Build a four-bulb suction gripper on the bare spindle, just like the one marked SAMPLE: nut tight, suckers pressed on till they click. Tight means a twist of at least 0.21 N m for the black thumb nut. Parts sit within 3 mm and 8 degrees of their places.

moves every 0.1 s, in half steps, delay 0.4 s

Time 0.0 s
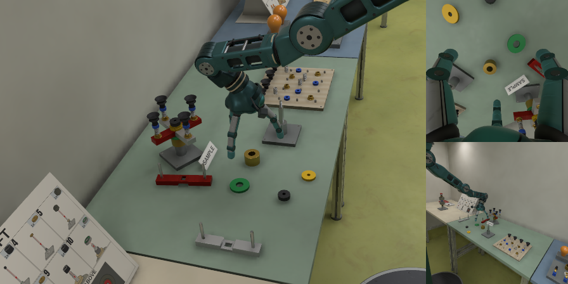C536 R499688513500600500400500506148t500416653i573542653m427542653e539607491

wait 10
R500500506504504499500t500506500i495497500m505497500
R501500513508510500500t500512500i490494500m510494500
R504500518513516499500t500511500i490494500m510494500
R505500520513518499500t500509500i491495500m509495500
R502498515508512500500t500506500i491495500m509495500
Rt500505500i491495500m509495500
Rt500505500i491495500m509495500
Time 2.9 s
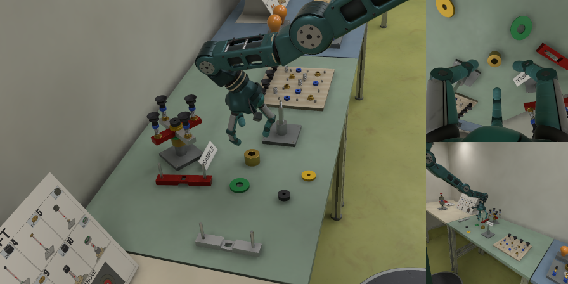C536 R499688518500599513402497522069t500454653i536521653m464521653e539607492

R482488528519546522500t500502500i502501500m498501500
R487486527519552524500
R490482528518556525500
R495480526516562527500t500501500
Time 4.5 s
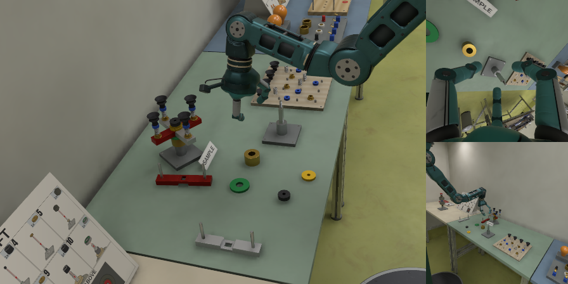C536 R500673529507590543540458582064t500460653i535520652m465520652e559627488

R513476458476540514500
R511478459476536512500
R510478463477530508500
R508480469481524507500
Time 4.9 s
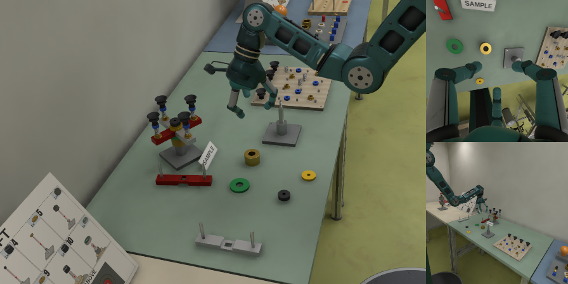C536 R504667519507597525575478563064t500460653i535520652m465520652e566631486

R505484474486518507500
R503490480489512503500
R503494488493506502500
R501496496
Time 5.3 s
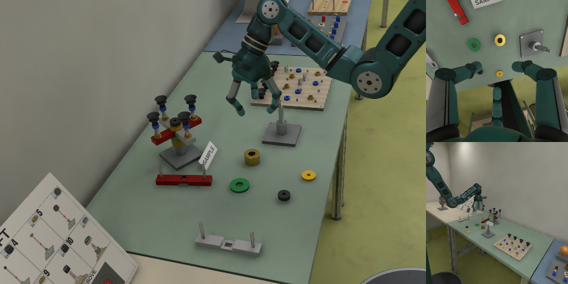C536 R506662510503600507589494545064t500460653i535520652m465520652e571634485

R500498500500502500500
hold
hold
hold
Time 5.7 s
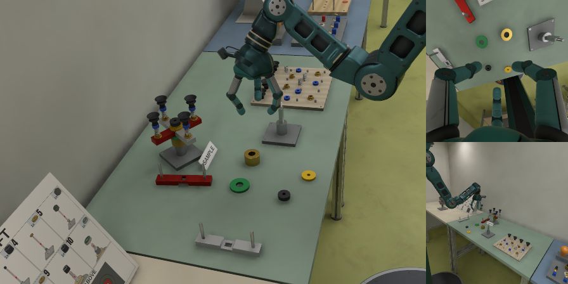C536 R507661507500600500593500538064t500460653i535520652m465520652e573635484

B500500497
B500500490
B500500481
B500500472
R501500502 B500500463
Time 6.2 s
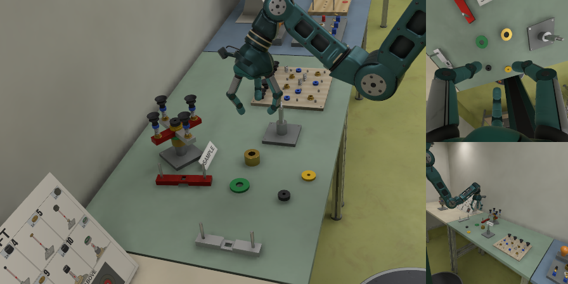C536 R507660507500600500593500537064t500460653i535520652m465520652e573635484

B500500455
B500500449
B500500442
B500500436
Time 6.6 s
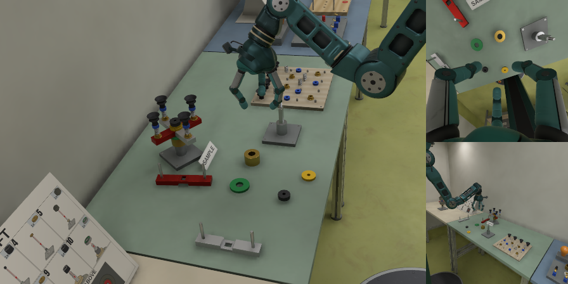C536 R510660514500600500595500531064t500460653i535520652m465520652e574635486

R501500502 B500500430
B500500426
B500500422
B500500419
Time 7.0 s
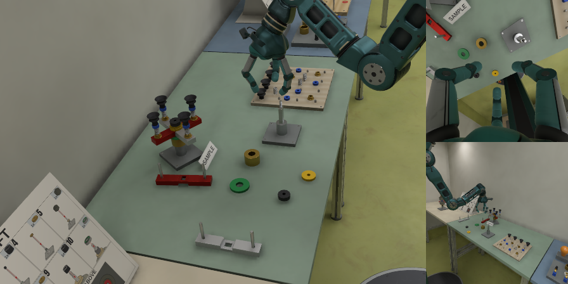C536 R519660531500600500599500516064t500460653i535520652m465520652e577635493

B500500417
B500500416
B500500416
B500500416
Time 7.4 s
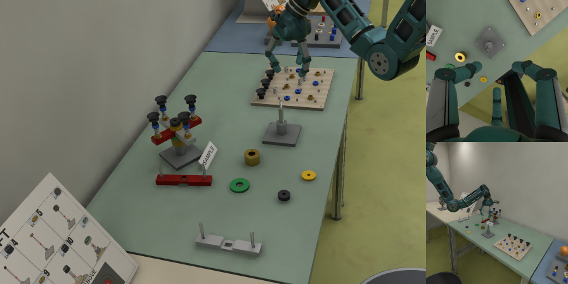C536 R537660553500600500600500493064t500460653i535520652m465520652e585635503

B500500418
B500500420
B500500424
B500500428
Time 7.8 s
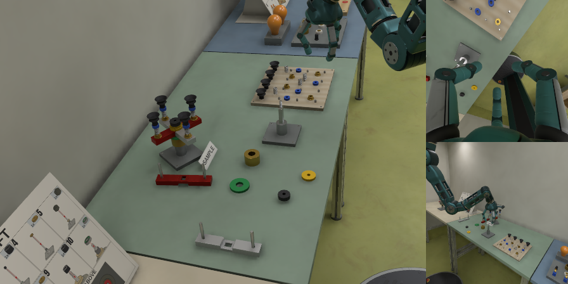C536 R561660572500600500595500469064t500460653i535520652m465520652e595635511

B500500433
B500500438
R498500499 B500500445
B500500452
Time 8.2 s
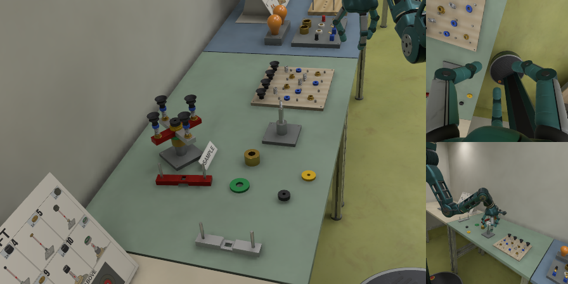C536 R588660583500600500585500448064t500460653i535520652m465520652e607635516

B500500460
R498500499 B500500468
B500500476
R498500499 B500500485
